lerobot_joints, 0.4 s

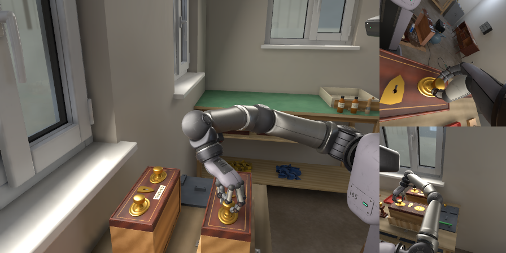R joints 106 19 87 62 -42 -93 -79, 497 23 203, 0 -1 -100, -59 81 -1, 22, tips 13 22 104, 19 57 105, 5 56 104, -8 34 51. Torso joints 680. Base. Camera 676 578 603, -14 -93 -34, -99 15 0
{"j1.pos": 106.0, "j2.pos": 19.0, "j3.pos": 87.2, "j4.pos": 61.7, "j5.pos": -41.5, "j6.pos": -93.1, "j7.pos": -78.5, "grip.pos": 28, "thumb_x.pos": 13.4, "thumb_y.pos": 21.6, "thumb_z.pos": 104.2, "index_x.pos": 19.4, "index_y.pos": 56.6, "index_z.pos": 104.7, "middle_x.pos": 5.0, "middle_y.pos": 56.3, "middle_z.pos": 104.4, "ring_x.pos": -8.2, "ring_y.pos": 34.0, "ring_z.pos": 50.6, "t1.pos": 680.1, "forward.pos": 0.0, "left.pos": 0.0, "turn_left.pos": 0.0}

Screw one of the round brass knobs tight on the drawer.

{"j1.pos": 121.1, "j2.pos": 35.1, "j3.pos": 72.4, "j4.pos": 95.3, "j5.pos": -56.7, "j6.pos": -53.1, "j7.pos": -14.4, "grip.pos": 9, "thumb_x.pos": 14.1, "thumb_y.pos": 41.2, "thumb_z.pos": 98.3, "index_x.pos": 18.9, "index_y.pos": 48.6, "index_z.pos": 103.2, "middle_x.pos": 4.8, "middle_y.pos": 48.1, "middle_z.pos": 102.1, "ring_x.pos": -8.2, "ring_y.pos": 35.0, "ring_z.pos": 47.7, "t1.pos": 680.5, "forward.pos": 0.0, "left.pos": -0.1, "turn_left.pos": 0.0}
